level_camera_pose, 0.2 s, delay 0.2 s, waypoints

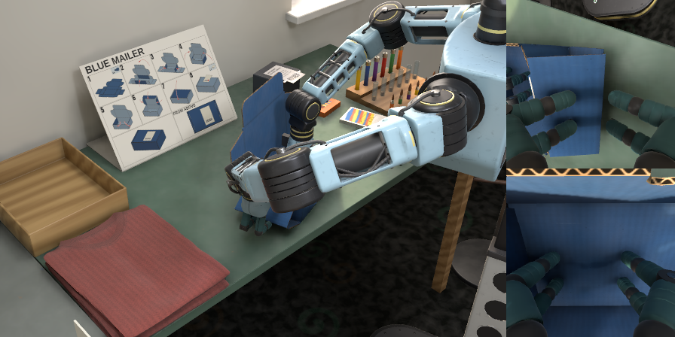R 124 992 1355, 0 100 0, -49 0 -87, 70, tips 19 -43 129, 19 43 129, -19 42 129, -19 -43 129. L 35 967 1168, 23 88 41, -43 47 -77, 31, tips 19 25 110, 19 -22 108, -19 -23 108, -19 25 110. Base. Camera 1807, 0 58 82, 100 0 0
R531748589500600500451500413070t500500500i500500500m500500500r500500500 L509742542523588541457547423031t500500500i500500500m500500500r500500500 B500500500

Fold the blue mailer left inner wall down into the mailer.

R531751589500600500451500413068t500502500m500503500r500501500 L513735550523589540456546423035i500492503m500493503
